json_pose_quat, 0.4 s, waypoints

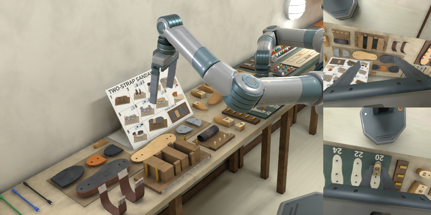R 403 -133 29, 0 0 -100, 28 96 0, 31. L 623 501 364, 20 0 -98, 0 100 0, 128. Base. Camera -22 1701 1001, 42 -78 -46, -89 -44 -8
{"right": {"position": [0.403, -0.133, 0.029], "rotation": [0.002, -0.142, -0.990, 0.000], "gripper": 0.031}, "left": {"position": [0.623, 0.501, 0.364], "rotation": [0.101, 0.000, 0.995, -0.002], "gripper": 0.128}, "base": [0.000, 0.000, 0.000]}

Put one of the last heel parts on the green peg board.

{"right": {"position": [0.404, -0.134, 0.029], "rotation": [0.001, -0.142, -0.990, 0.000], "gripper": 0.000}}
